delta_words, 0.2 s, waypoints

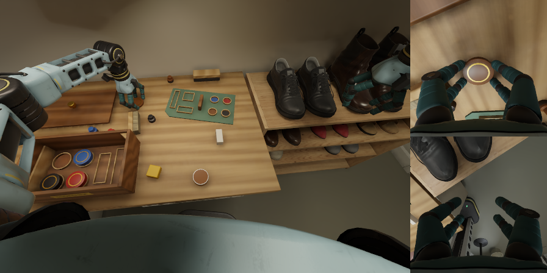R 451 352 318, 0 100 0, 92 0 -40, 57, tips 19 -37 130, 19 36 131, -19 36 131, -19 -36 131. L -304 532 487, 1 100 0, 22 -1 98, 44, tips 19 29 131, 19 -31 131, -19 -30 131, -19 30 131. Base. Camera 1348, 0 87 50, 100 0 0

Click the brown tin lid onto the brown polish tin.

R right 0t500499500i500500500m500500500r500499500 L right 0 close 14t500493498i500511497m500512497r500489497 B500500500
